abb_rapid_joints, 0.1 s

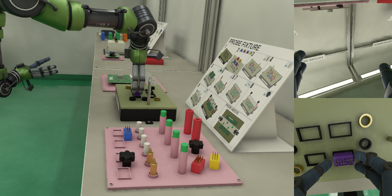R joints -22 9 79 38 -74 107, 490 11 74, 1 -1 -100, -2 -100 1, 40, tips 0 -29 145, 12 28 146, -12 28 147. L joints -8 -19 21 -113 -108 94, 148 365 79, 91 27 31, -32 94 13, 126, tips 0 75 145, 12 -74 147, -12 -74 147. Torso joints 816. Base. Camera 355 -961 325, 17 94 -28, 99 -16 6
T_ROB_R: MoveAbsJ [-21.8,9.0,79.2,37.5,-73.9,106.6], vmax, fine, tool0;
T_ROB_R: g_MoveTo 39.6;
T_ROB_R: Set_thumb [0.0,-28.6,145.0];
T_ROB_R: Set_index [11.5,28.1,146.1];
T_ROB_R: Set_middle [-11.5,28.0,146.8];
T_ROB_L: MoveAbsJ [-8.5,-19.4,21.4,-113.3,-108.0,93.7], vmax, fine, tool0;
T_ROB_L: g_MoveTo 126.1;
T_ROB_L: Set_thumb [0.0,75.1,145.5];
T_ROB_L: Set_index [11.5,-74.0,146.6];
T_ROB_L: Set_middle [-11.5,-74.0,146.6];
Set_torso [816.3];
Set_base [0.0,0.0,0.0];

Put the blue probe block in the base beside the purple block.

T_ROB_R: MoveAbsJ [-21.1,8.0,83.9,37.1,-77.3,108.2], vmax, fine, tool0;
T_ROB_R: g_MoveTo 40.7;
T_ROB_R: Set_thumb [0.0,-29.3,145.8];
T_ROB_R: Set_index [11.5,28.6,146.2];
T_ROB_R: Set_middle [-11.5,27.8,146.8];
T_ROB_L: Set_thumb [0.0,75.2,145.4];
T_ROB_L: Set_index [11.5,-74.1,146.5];
T_ROB_L: Set_middle [-11.5,-74.1,146.5];
